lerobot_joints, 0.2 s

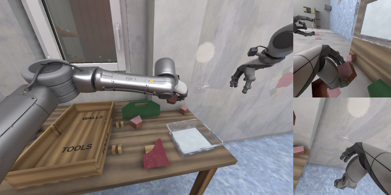R joints 66 106 -37 91 -90 85 -150, 526 -537 1062, 0 1 -100, 92 -39 0, 66, tips 12 10 134, 25 92 136, 7 92 135, -11 44 71. L joints 109 24 -79 99 67 -52 -4, 615 -242 985, 70 0 -71, 16 98 16, 47, tips 13 -19 134, 26 -80 136, 7 -84 135, -11 -47 60. Torso joints 507. Base. Camera 145 -17 1236, 88 -13 -45, -15 -99 0
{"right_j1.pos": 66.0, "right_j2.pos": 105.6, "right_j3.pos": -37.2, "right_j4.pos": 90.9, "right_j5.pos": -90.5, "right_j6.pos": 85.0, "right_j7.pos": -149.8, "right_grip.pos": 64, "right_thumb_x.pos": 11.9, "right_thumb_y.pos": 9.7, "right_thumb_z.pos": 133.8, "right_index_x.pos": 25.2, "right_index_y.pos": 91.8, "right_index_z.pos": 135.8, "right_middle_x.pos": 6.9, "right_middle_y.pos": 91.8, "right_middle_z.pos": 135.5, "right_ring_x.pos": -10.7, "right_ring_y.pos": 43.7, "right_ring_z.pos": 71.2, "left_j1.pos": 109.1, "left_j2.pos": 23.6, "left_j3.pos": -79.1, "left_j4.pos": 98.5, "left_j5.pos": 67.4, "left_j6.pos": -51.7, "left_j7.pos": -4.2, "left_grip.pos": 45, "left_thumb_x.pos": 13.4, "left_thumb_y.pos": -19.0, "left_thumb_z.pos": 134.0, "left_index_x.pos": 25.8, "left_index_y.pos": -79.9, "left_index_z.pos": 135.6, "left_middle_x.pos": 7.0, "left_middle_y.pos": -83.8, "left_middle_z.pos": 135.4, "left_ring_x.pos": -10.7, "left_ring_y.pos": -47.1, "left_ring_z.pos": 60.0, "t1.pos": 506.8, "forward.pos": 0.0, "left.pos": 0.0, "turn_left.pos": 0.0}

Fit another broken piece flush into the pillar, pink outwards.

{"right_j1.pos": 66.0, "right_j2.pos": 105.6, "right_j3.pos": -37.2, "right_j4.pos": 90.9, "right_j5.pos": -90.5, "right_j6.pos": 85.0, "right_j7.pos": -149.8, "right_grip.pos": 64, "right_thumb_x.pos": 12.1, "right_thumb_y.pos": 9.8, "right_thumb_z.pos": 133.9, "right_index_x.pos": 25.7, "right_index_y.pos": 91.4, "right_index_z.pos": 135.9, "right_middle_x.pos": 6.9, "right_middle_y.pos": 92.1, "right_middle_z.pos": 135.5, "right_ring_x.pos": -10.8, "right_ring_y.pos": 43.7, "right_ring_z.pos": 70.4, "left_j1.pos": 107.9, "left_j2.pos": 22.3, "left_j3.pos": -81.0, "left_j4.pos": 101.2, "left_j5.pos": 51.3, "left_j6.pos": -53.5, "left_j7.pos": 5.4, "left_grip.pos": 31, "left_thumb_x.pos": 16.4, "left_thumb_y.pos": -54.9, "left_thumb_z.pos": 123.0, "left_index_x.pos": 23.7, "left_index_y.pos": -61.2, "left_index_z.pos": 131.3, "left_middle_x.pos": 6.2, "left_middle_y.pos": -65.1, "left_middle_z.pos": 130.0, "left_ring_x.pos": -10.7, "left_ring_y.pos": -47.2, "left_ring_z.pos": 59.9, "t1.pos": 506.9, "forward.pos": 0.0, "left.pos": 0.1, "turn_left.pos": 0.0}
